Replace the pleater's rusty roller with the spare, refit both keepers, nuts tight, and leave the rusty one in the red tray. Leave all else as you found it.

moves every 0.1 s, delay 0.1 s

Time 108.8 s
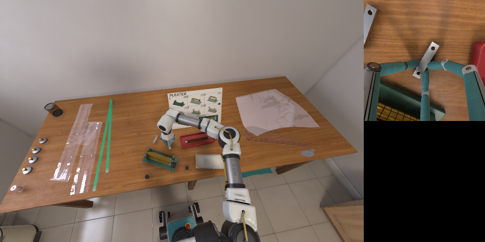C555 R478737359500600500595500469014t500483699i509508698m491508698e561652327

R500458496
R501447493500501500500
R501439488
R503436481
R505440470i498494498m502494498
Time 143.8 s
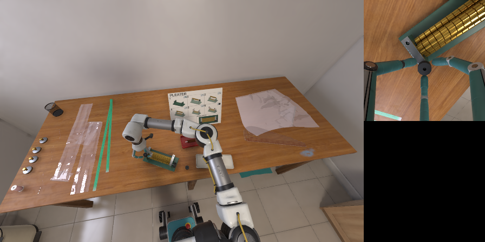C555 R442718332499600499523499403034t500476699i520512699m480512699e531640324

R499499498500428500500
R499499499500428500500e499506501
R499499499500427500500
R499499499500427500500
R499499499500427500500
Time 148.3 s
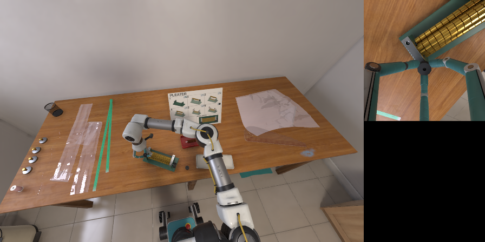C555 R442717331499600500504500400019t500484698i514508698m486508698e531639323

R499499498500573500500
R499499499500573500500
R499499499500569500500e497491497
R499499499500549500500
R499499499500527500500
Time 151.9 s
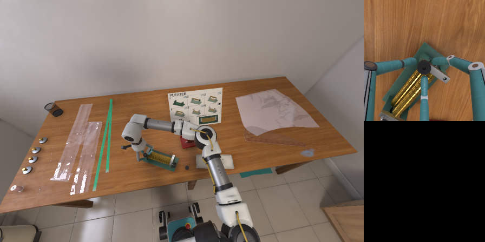C555 R442717331500600500510500599036t500476699i521512699m479512700e530646324

R499499499500431500500
R500499499500451500500
R500499499500473500500
hold
hold
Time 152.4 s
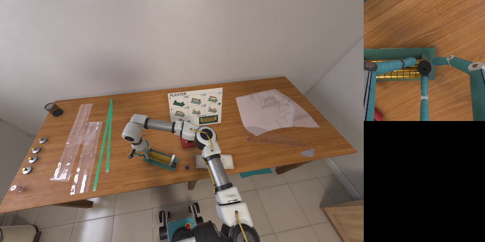C555 R442717331500600500433500574036t500476699i521512699m479512700e531648324

hold
hold
R499499498500501500500t500505500i496498500m505497500
R499499498500503500500t500510500i491495500m510494500
R499499498500509500500t500503500i499499500m501499499
R499499499501517500500t500507498i491495497m510494496
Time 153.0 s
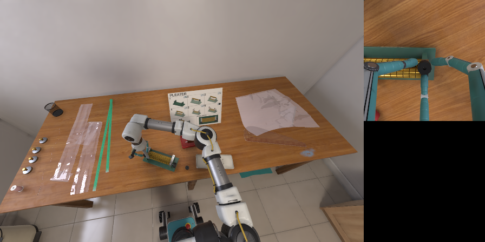C555 R442717331500600500433500574026t500481699i517510699m483510700e531648324

R499500499501535500500t500516494i479488491m522487490e499496499
R499499499500552500500t500526490i467481485m533481485
R499499499500565500500t500526490i467482485m532481485
R499499499500570500500m531482485
R499499499500572500500
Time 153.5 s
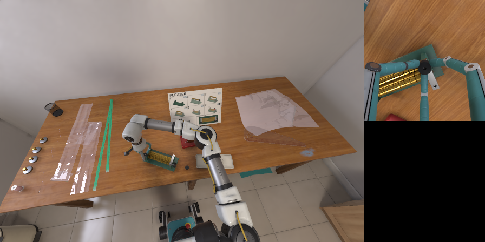C555 R442718332500600500479500598019t500484698i515508698m487507698e530647325

R499499499500572500500
R499499499500573500500
R499499500500573500500
R499499500500573500500
R499499500500573500500e500493499
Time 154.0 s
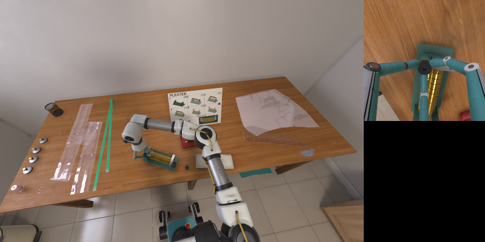C555 R442718332500600499580500560019t500484698i515508698m486507698e530646325

R499499500500573500500
R500499500500573500500
R500499500500572500500
R500499500500572500500
R500499500500573500500
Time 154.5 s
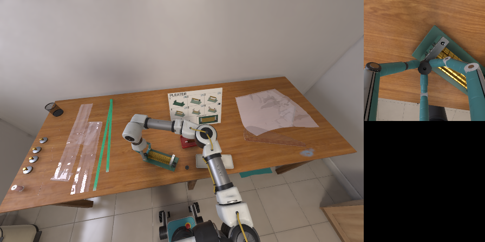C555 R442718332500600499596500472019t500484698i515508698m486507698e531643324

R500499500500573500500i468481484m532483485
R500499500500573500500
R500499499500573499500
R501499499500573499500
R501499499500573500500
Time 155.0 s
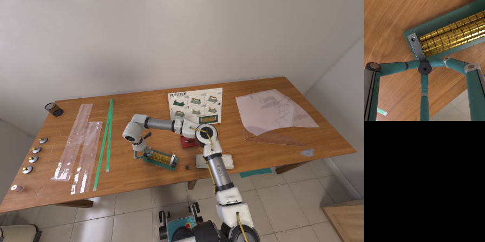C555 R442718332499600500514500401019t500485698i515508698m487508698e531640324

R501499499500572500500e499490498
R501499499500572500500
R500499498500572500500
R500499498500569500500
R500499498500550500500t500524491i465484485m529481486
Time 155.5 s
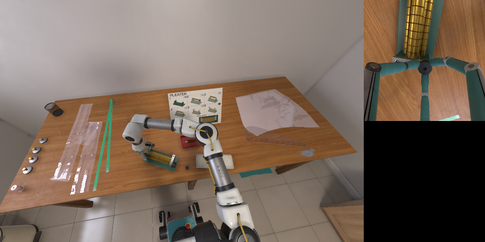C555 R442718332499600501429500430019t500485698i516507698m488509698e531637323

Ri464486485m527479486
Ri462488484m525478486
R500499496499503500500
Ri461489484m524476486
hold
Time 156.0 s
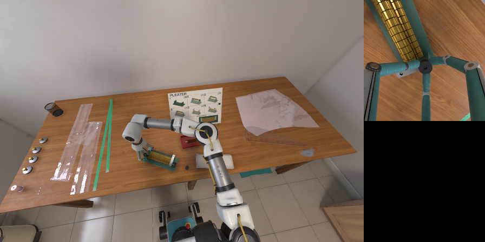C555 R442718332499600501406500467019t500485698i518505699m490510698e531635322

R500499496500508499500
R500499496500521499500
R500499497500526500500
R500499497500520500500t501523491i461489483m524475485
hold
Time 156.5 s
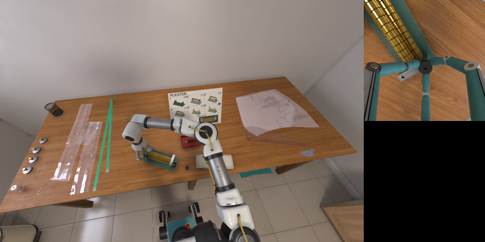C555 R442718332500600500401500487019t500485698i517506699m490510698e531634322

hold
Rt501523491i460491483m523474486
hold
Rt501518494i469492488m520483490
Rt500506498i489497497m506493497
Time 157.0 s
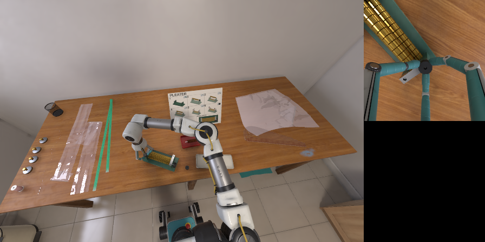C555 R442718332500600500400500492019t500485698i517506699m489509698e530634322

Rt500499500i501500500m500501500
Rt500499500m499500500
Rt500498500i501501500m499500500
R499499497t500498500i501502500m498500500
Rt500494500i504504500m494502500
Rt500491500i505505500m489503500
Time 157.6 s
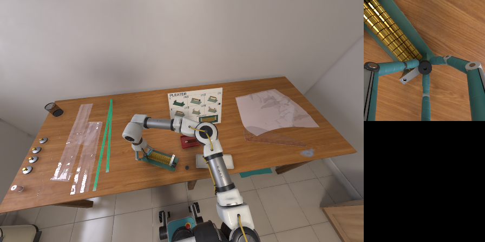C555 R442718332500600500400500493025t500481698i520507699m487512699e530634322

Rt500493501i504505500
hold
Rt500499501m499500501
hold
R499498499
R499492499i500501500m500499500
R500485498500497500500
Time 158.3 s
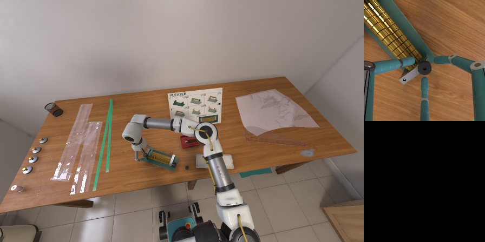C555 R442718332500600500400500493043t500472699i525513699m476515700e530634322

R506481497500484500500
R514481495500469500500
R529483493500453500500
R542484491500443500500
R553486488500438500500
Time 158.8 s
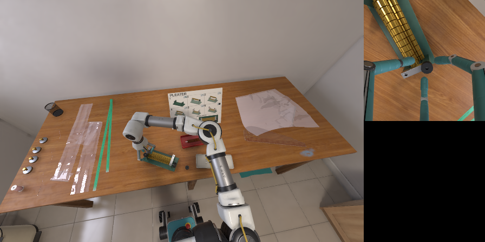C555 R446712331499600500406500465043t500472699i524514699m476514700e535632322

R560488486500436500500
R563491485500436499500
R565494485500437499500
R565498484500437499500
R565502484500438499500e563512493
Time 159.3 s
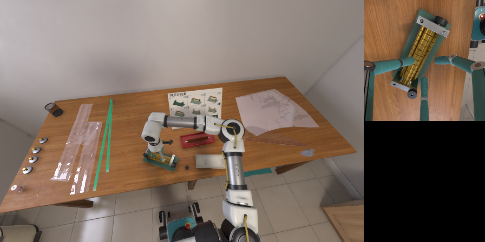C555 R470707326499600500470500405043t500472699i524514699m476514700e560632324

R564507484500437499500e565513489
R563512485500437499500
R560520485500437499500
R556528486500438499500
R547538489500442499500
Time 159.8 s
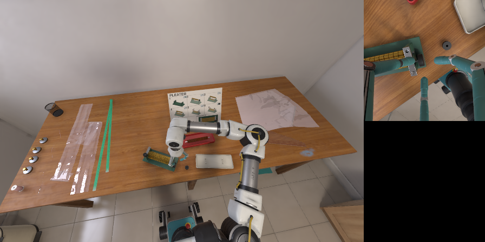C555 R496711320499600500556501417043t500472699i524514699m476514700e586639320

R536544491500448499500
R522543493500460499500
R511537496500472499500e512518496
R504523497500485500500
R500511498500493500500
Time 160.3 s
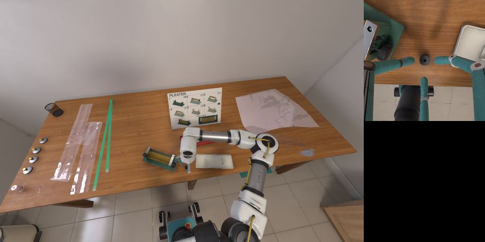C555 R510728317500600500596500471043t500472699i524514699m476514700e599650316

hold
R499500499
hold
hold
hold
R499507499
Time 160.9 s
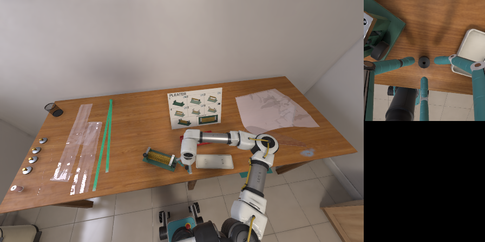C555 R511731316500600499597500477043t500472699i524514699m476514700e599650315

R499515499501501500500
R499520499
R499519499
R499513498
hold
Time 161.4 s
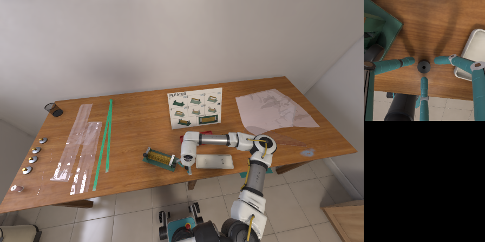C555 R511737317500600500597500477043t500472699i524514699m476514700e599653316

hold
hold
hold
Rt500505500i496498500m505497500
Rt500511500i491495500m510494500
Rt500512500i490494500m511494500
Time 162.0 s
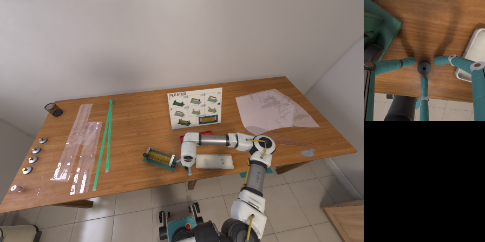C555 R511738316500600500597500477033t500478699i521512699m481511700e599654316

Rt500506500i490494500m505497500
Rt500501500i501500500m501500500
Rt500506498i493496498m508495497
Rt500511496i488493495m515492494
Rt500512496i485492494m516491494
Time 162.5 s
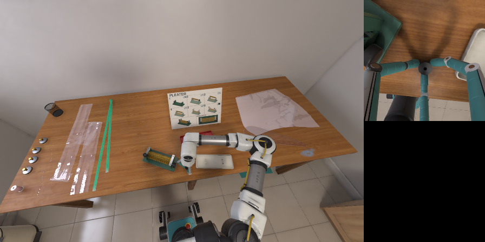C555 R511738316500600500597500477022t500484699i516509700m485508700e599654316

Ri485491494
Ri485491494
R499494499i485491494m516492494
R499487499500499499500i484490494
R497478500500489499500t500511497m517492494
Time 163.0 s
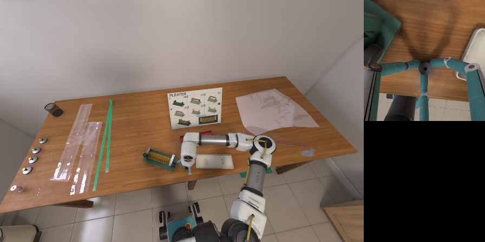C555 R511737316500600500597500477020t500485699i516509699m486507699e599654316

R494469500500473500500t500512496i483490493
R489463499500455500500e496482501
R484460499500443500500i482490493m518491493
R479459499500436500500t500513496i481489493m519491493
R475462499500433500500t500514495i479488491m521490491
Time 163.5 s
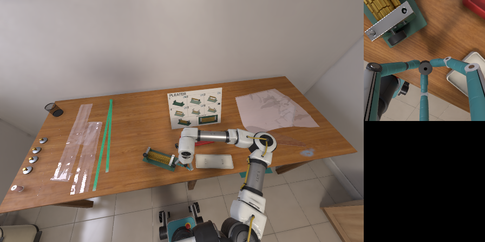C555 R507725317500600500596500527020t500485699i516509699m486508699e596649317

R473465499500432500500
R472468500500432500500m521490492e475489509
R472471500500432500500
R472474500500432500500
R472478499500432500500
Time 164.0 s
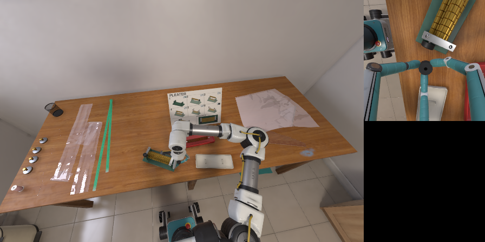C555 R497711317500600500532500595019t500485698i516509699m486508699e586643321

R473484499501432500500
R474491499501432500500e477502507
R476499500501433500500e479504506
R481509500500438500500
R486519499500447500500
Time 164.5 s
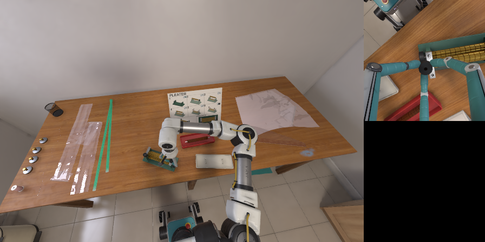C555 R486707318500600500433500575019t500485698i516509699m486508699e573644325

R492520499500462500500
R496513499500478500500t500513496i479487491m521491492
hold
hold
hold
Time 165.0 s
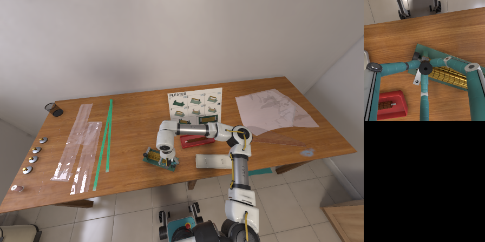C555 R484713318500600499412500548020t500485698i516509699m487508699e571648326

hold
R500503498501500500500
R501507498
R501509498
R501509499
R500509499
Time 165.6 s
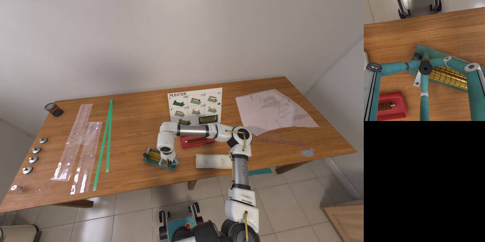C555 R484715318500600500412500548020t500485698i516509699m487508699e572649326

R499508499
R499506498
hold
hold
R499501498500523500500t500516495i474486489m525489490
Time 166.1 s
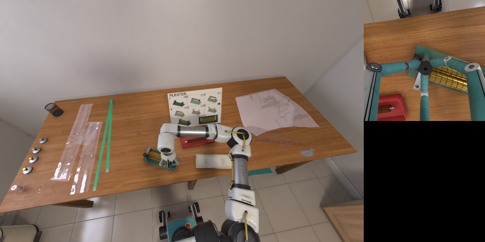C555 R484718318500600500412500548020t500485698i516509699m487508699e572650326

R499501498500545500500t500523492i467482484m533485485
R499500498500563500500t500524491i466481483m534484484e501494499
R498500498500569500500i465481483
R497500498500571500500i466481483
R497501498500572500500
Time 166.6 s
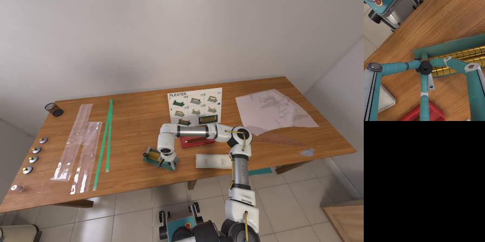C555 R484718317500600500472500596019t500486698i515509699m487508699e572649326

R497500498500572500500
R497500499500572500500
R497500499500571500500e500493499
R497500500500571500500
R497500500500571500500
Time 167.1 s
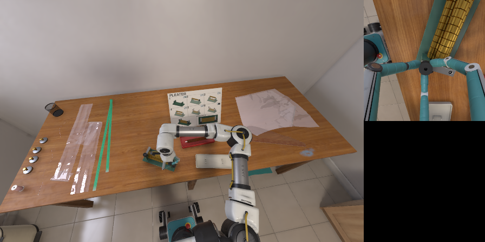C555 R483718317501600500567500574019t500486698i515509699m487508699e571646326

R497500500500571500500
R498500501500572500500
R498500501500572500500e502495499
R498500501500572500500
R499500501500571500500
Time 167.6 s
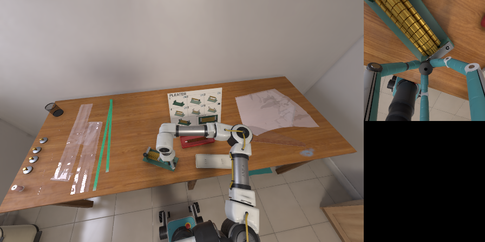C555 R483718317500600499600500492019t500486698i515509699m487508699e571645326

R499500501500571500500
R500500501500571500500e504493498
R500500501500571500500
R500500501500571500500t500522492i465482483m534484484
R500501500500571500500
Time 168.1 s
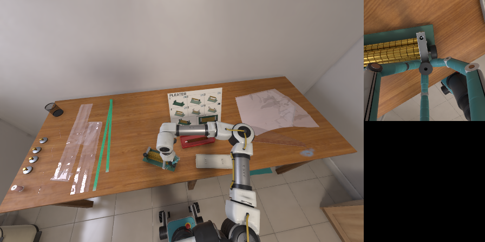C555 R483718318500600499537499407019t500486698i516509699m487508699e571641325

R501500500500571500500e503493498
R501500500500571500500
R501500499500571500500
R501500499500572500500e504490497
R501500498500568500500
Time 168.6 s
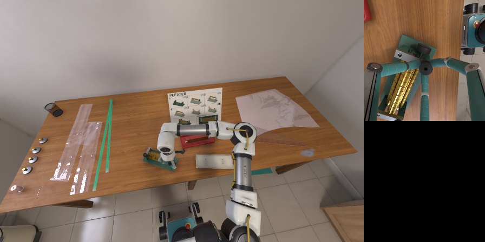C555 R484717318499600500440499420019t500486698i516509699m487508699e572637324

R500500498500549500500
hold
hold
hold
Rt501522492i464482482m534485484
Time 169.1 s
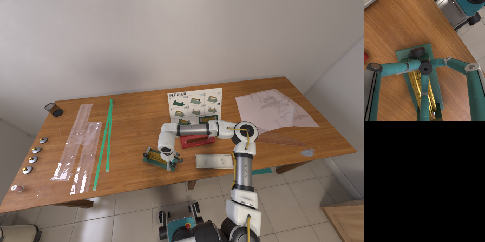C555 R484718318499600500412499452019t500486698i516509699m487508699e572635323

hold
Rt500511496i481491492m518492493
R499500499500498500500t500499500i500500501m500499500
R499500499500494499500i501500500m499500500
R499500499500488499500t500499500i501501500m499501500
R499500499500474500500t500499500i501501500m499501500
R499500499500456500500t500498500i502501500m499502500
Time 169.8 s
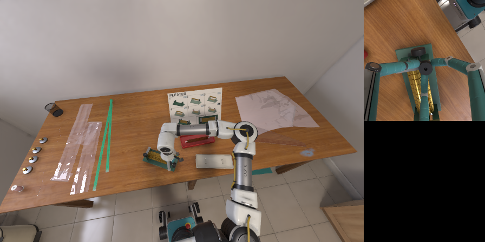C555 R484718318500600500416500446024t500483698i518511699m485509699e572636323

R500499499500440500500t500494500i504502500m494504500
R499499498500431500500t500494501i504502500m494504500e502510502
R499499498500428500500t500495501i502501500
R499498498501428500500m499500500
R499498499501428500500e502508501
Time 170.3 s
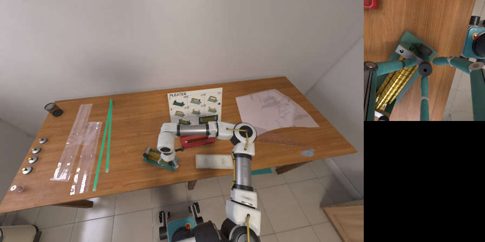C555 R484718317500600499498499400037t500476699i522513699m478513699e572639324

R499499498500428500500
R499499499500427500500
R499500499500427500500
R499499499500427500500e501507501
R499498498500428500500
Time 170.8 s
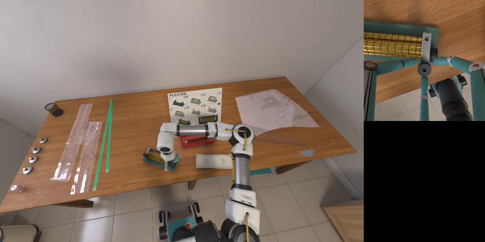C555 R484718318500600499579499439036t500476699i522513699m479512699e572643325

R499498498501428500500
R499499498500428500500
R499499499500427500500
R499499499500427500500e502507501
R499499499500427500500
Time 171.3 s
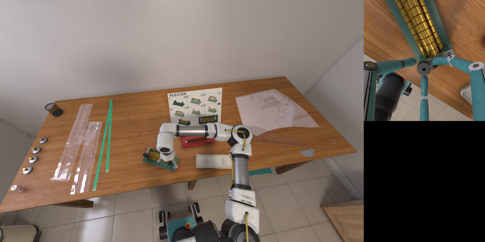C555 R484718318501600500588500547036t500476699i522513699m479512699e571646325

R499499498500428500500
R499499498500428500500
R499499498500428500500e503505500
R500499499500427500500
R499498499500427500500
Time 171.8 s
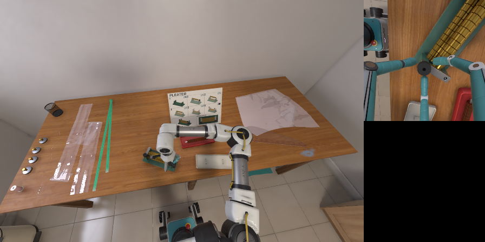C555 R484717317500600500515500599036t500476699i522513699m479512699e571648325

R499499499500427500500
R499499499500427500500
R499499498500440500500e503504500
R500499498500462500500
hold
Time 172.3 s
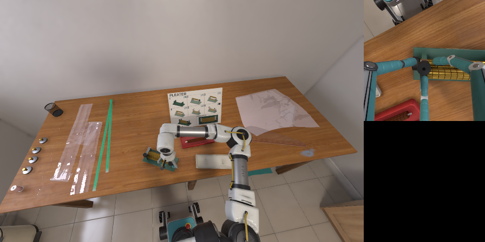C555 R484717317500600500426500568036t500476699i522513699m479512699e572650326

hold
R499499499
hold
Rt500503500i498499500m502499500
R499499499500502500500t500508500i493496500m507496500
R499499499500504500500t500511500i490494500m510494500
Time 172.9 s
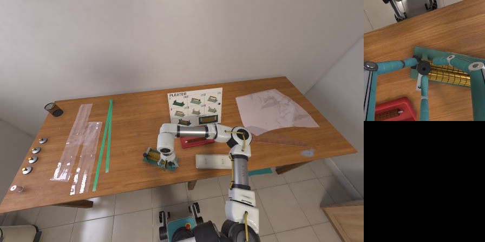C555 R484717317500600500421500561033t500478699i521512699m480512699e572650326

R499499499500509500500t500505500m504498500
R499499499501516500500t500502500i500499500
R499499499501534500500t500511496i488493495m512492495
R499499499500552500500t500522492i475487489m525484489
R499499499500565500500t500529487i466482483m533479483e501496499
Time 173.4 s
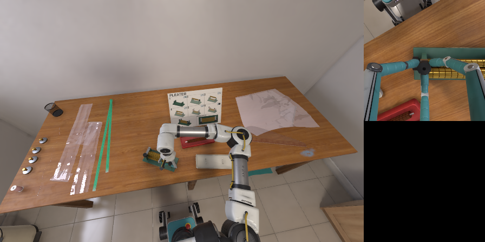C555 R484717317500600501439499579021t500483700i515508699m486509699e572649326

R499499499500570500500t500528488
R499499499500572500500m531478484
R499499499500573500500m530478484e502494499
R499499499500573500500
R499499499500573500500
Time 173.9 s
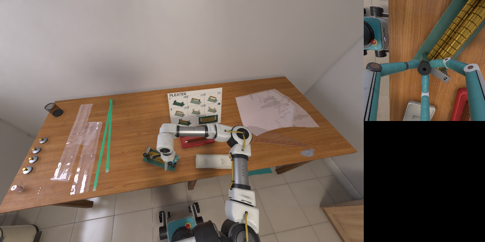C555 R484718317500600500543500590019t500484699i513509699m487509699e571647325

R499499499500573500500
R499499499500573500500
R499499499500572500500i469480484m530477483e502494499
R499499499500572500500
R499499499500572500500
